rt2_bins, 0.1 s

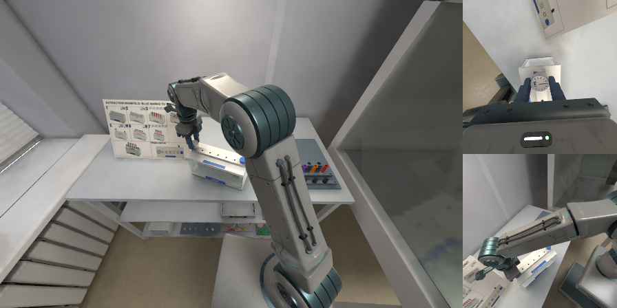R 450 407 183, 0 0 -100, 98 -20 0, 37. Base. Camera 1 164 641, 67 12 -74, 17 -98 0

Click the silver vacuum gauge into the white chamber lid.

0 128 128 126 128 128 128 255 128 128 128
